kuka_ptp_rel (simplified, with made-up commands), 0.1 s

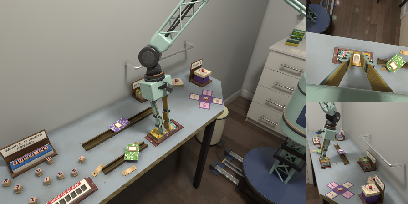R joints 40 57 86 17 50 -142, 710 -474 57, 0 29 -96, 100 -1 0, 27. Torso joints 158. Camera 1249 4 726, -56 -58 -59, -72 69 1

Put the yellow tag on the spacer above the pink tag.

PTP_REL {A1 0.00, A2 0.07, A3 -0.05, A4 0.00, A5 0.01, A6 -0.01}
GRIP(42.0)
